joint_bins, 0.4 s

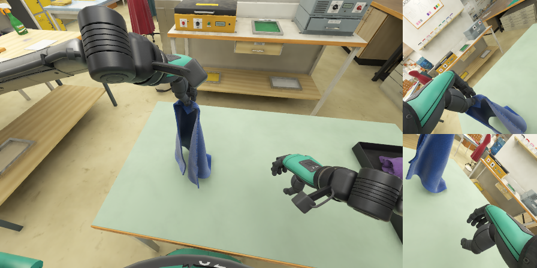R joints 25 81 -53 142 29 -49 53, 348 -180 931, 7 3 -100, 92 39 8, 40, tips 15 19 124, 21 74 126, 4 75 126, -12 75 122, -28 77 109. L joints 81 59 -68 139 52 -77 61, 422 90 1138, 23 -8 -97, -92 30 -24, 1, tips 12 -36 125, 21 -51 126, 4 -52 126, -12 -47 122, -28 -49 109. Torso joints 328. Base. Head 9 46. Camera 100 12 1382, 65 10 -75, 15 -99 -1

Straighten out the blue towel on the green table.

127 129 128 129 125 128 132 108 128 128 128 128 128 128 128 128 128 128 128 128 128 128 128 129 127 128 128 127 125 129 0 128 128 128 128 128 128 128 128 128 128 128 128 128 128 128 128 128 128 128 128 128
